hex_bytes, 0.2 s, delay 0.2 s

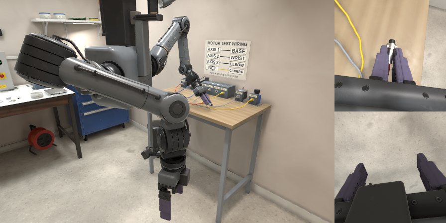R 14 456 464, 0 100 0, -37 0 -93, 94. L 274 437 1310, 50 71 -49, -70 0 -72, 13. Base. Camera 497, 0 36 93, 100 0 0

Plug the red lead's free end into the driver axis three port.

8008008008008008000007C868D73D9608016B7FEB800800800
